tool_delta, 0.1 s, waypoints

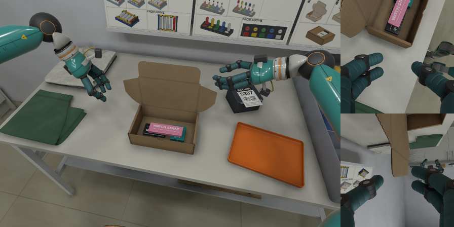R 158 382 487, -81 43 40, -44 0 -90, 40, tips 0 -29 146, 12 28 147, -12 28 147. L -227 448 483, 42 90 -8, 11 -14 -98, 40, tips 0 29 146, 12 -28 147, -12 -28 147. Base. Camera 1477, 0 76 65, 100 1 0

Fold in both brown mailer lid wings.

R487496521501495501499t500500500i500501500m500500500 L500499500500500498501t500500500i500500500m500500500 B500500500
